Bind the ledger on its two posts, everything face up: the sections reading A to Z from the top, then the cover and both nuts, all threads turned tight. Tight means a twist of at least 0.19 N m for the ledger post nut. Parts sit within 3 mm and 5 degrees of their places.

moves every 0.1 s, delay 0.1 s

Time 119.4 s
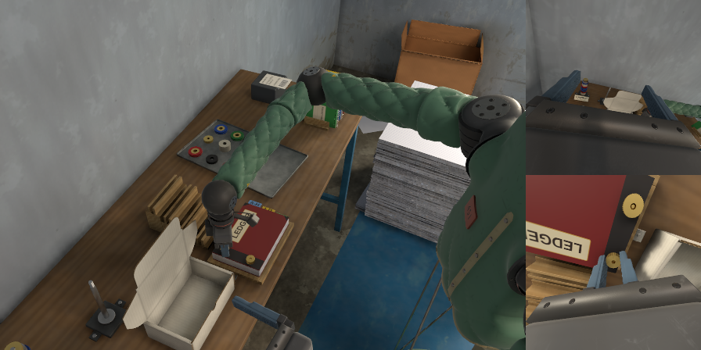C544 R473766451500600500501500400023e543698556 L483653329415507553552488585110e562766275

R501498500501550500500
R501498501501550500500
R501498501500549501500
R501498501501549501500
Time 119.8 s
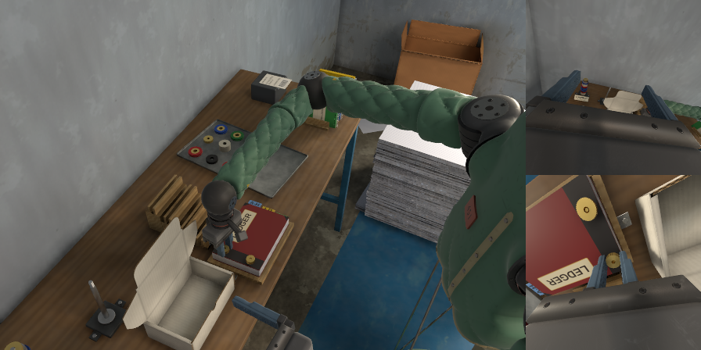C544 R473766450500600500435500424023e544701556 L483653329415507553552488585110e562766275

R501498501501550500500
R501498501500549500500e499508496
R501498501500549500500
R501499501500550500500
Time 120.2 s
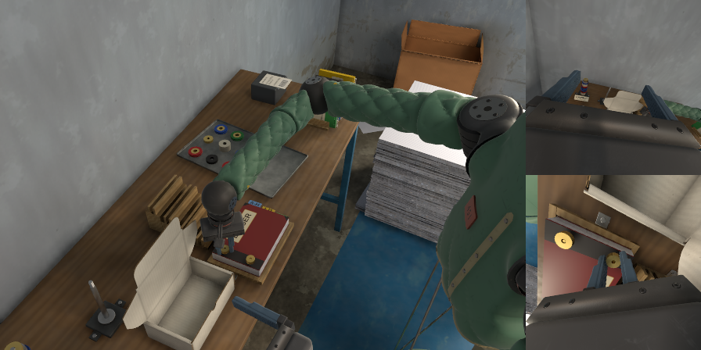C544 R473766450500600500400500494023e545706555 L483653329415507553552488585110e562766275

R501498501501539500500
R502498501501520500500
hold
hold
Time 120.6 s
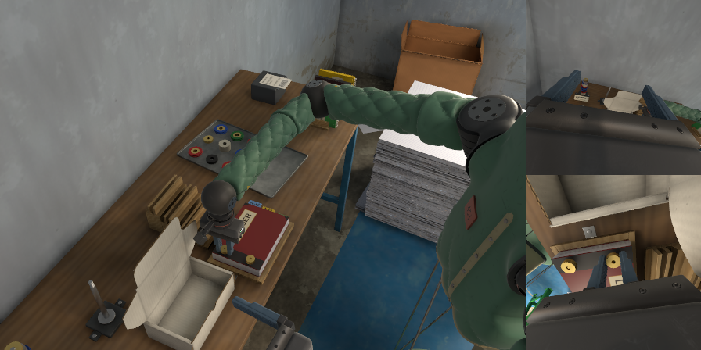C544 R473766450500600500407500538023e546708555 L483653329415507553552488585110e562766275

R502498501500499500510
hold
hold
R501499500
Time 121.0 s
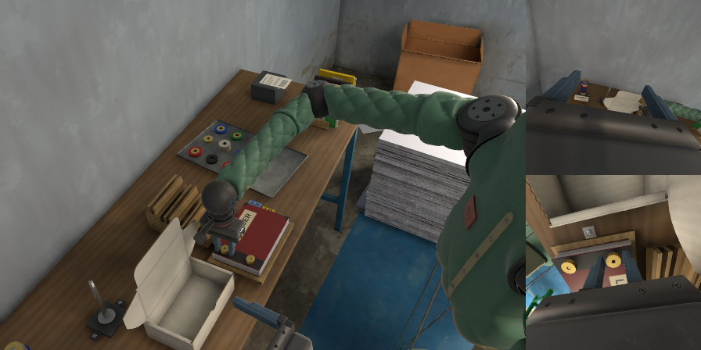C544 R473765451500600500407500538033e546708555 L483653329415507553552488585110e562766275

R500500500500497500500
R500499500500480500500
R501499500500462500500
R501498500500452500500
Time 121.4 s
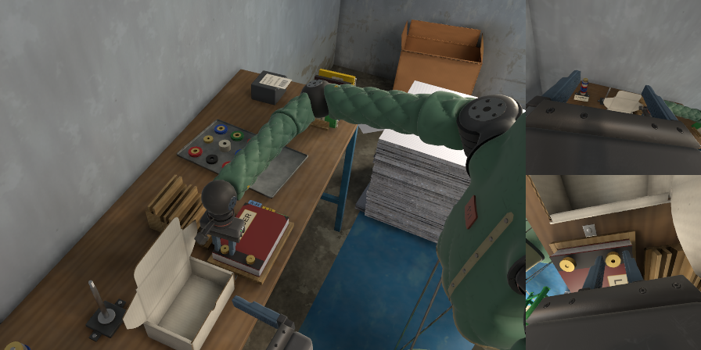C544 R473766451500600500404500527033e546707555 L483653329415507553552488585110e562766275

R501498500500450500500
R501498500500450500500
R502499500500451500500
R501499500499451500500
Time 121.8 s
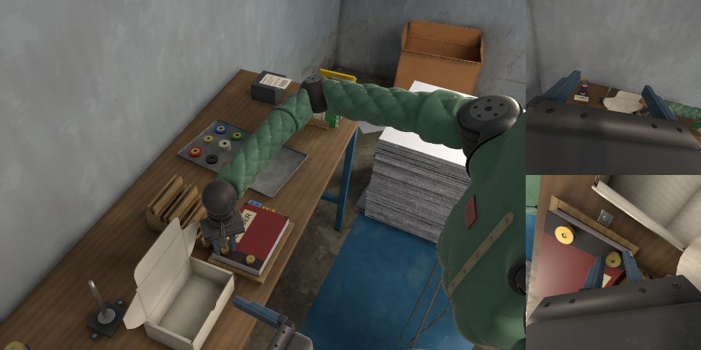C544 R473766451500600500409500459033e544703555 L483653329415507553552488585110e562766275

R501498500499451499500
R501499501500450500500
R501499500500451500500e494490498
R501498500500451500500
